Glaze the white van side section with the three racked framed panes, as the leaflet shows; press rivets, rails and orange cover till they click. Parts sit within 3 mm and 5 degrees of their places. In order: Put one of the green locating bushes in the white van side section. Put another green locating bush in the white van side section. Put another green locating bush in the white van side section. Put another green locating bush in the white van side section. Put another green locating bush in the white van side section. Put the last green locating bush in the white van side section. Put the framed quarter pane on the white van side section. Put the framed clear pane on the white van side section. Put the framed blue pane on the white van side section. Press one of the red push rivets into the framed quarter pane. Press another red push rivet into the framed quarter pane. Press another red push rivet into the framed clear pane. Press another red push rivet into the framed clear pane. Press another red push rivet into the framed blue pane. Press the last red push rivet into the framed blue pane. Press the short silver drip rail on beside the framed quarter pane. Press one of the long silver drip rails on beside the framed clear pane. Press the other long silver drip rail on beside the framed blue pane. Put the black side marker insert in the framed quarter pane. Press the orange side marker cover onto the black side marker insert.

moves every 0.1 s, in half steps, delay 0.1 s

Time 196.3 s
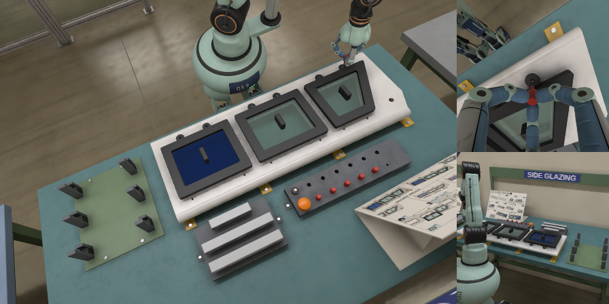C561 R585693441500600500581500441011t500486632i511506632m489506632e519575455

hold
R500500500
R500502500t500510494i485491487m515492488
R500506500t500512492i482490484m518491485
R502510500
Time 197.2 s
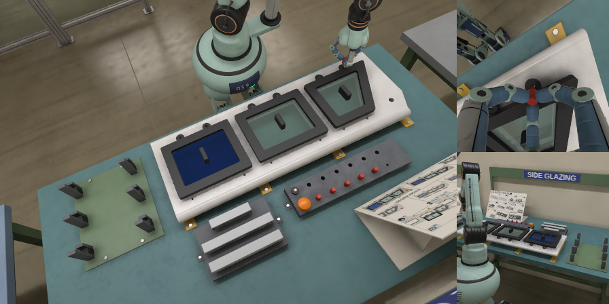C561 R586695441500600500581500441011t500486632i511506632m489506632e521576454

R500510500
hold
hold
R500512500
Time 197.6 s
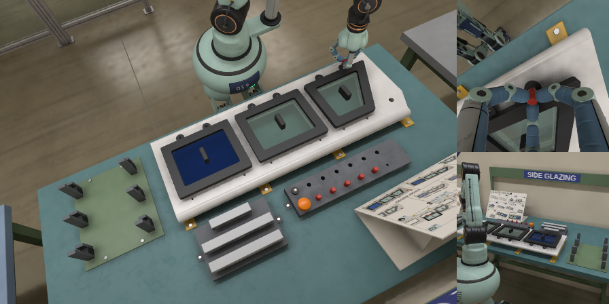C561 R586697441500600500581500441011t500486632i511506632m489506632e522576454

R500522500
R500526500
R500524500
R500522502
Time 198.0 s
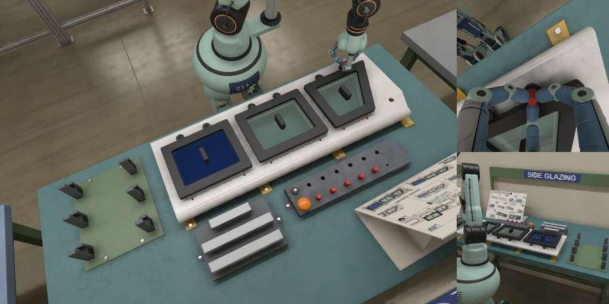C561 R586700441500600500581500441011t500486632i512506632m489506632e524577453

R500518502
R498508502
R498498502
R498496502
